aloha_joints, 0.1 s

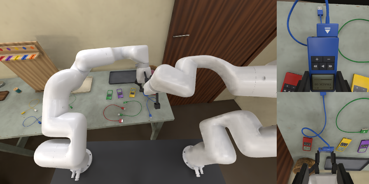R joints -93 38 146 146 -49 57 -109, 365 -83 198, 44 6 -90, -14 99 0, 44. L joints 2 55 58 70 -20 91 -118, 477 -59 94, -48 -7 -88, -14 99 0, 39. Camera -27 -2 699, 61 -1 -79, -2 -100 0
[0.034, 0.968, 1.004, 1.219, -0.342, 1.582, -2.065, 0.44, -1.632, 0.665, 2.542, 2.540, -0.847, 0.999, -1.909, 0.50]

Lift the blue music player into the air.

[0.033, 0.968, 1.004, 1.219, -0.342, 1.582, -2.065, 0.33, -1.603, 0.555, 2.454, 2.549, -0.892, 0.872, -1.873, 0.50]
